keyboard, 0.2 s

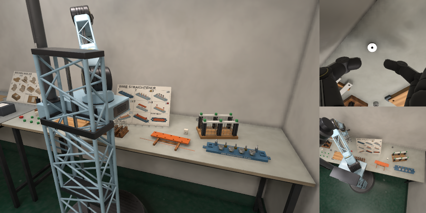R -517 550 1615, 0 100 0, 44 0 -90, 48, tips 0 -37 157, 30 125 157, 0 34 160, -30 124 157. Base. Camera 653, 1 36 93, 100 -2 0

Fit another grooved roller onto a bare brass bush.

> d1 f42
